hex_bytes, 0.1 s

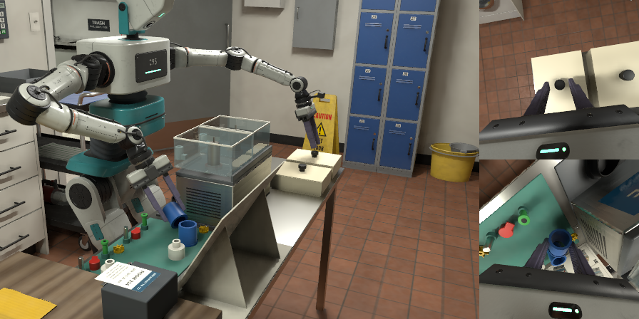R -182 619 1321, 49 86 -11, 80 -40 44, 52. L 338 569 1934, 32 94 -13, -39 0 -92, 50. Base. Camera 687, 1 32 95, 100 -3 0

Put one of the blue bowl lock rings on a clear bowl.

7D37C27AF8568F98A9B038008008008008008009C4800800800
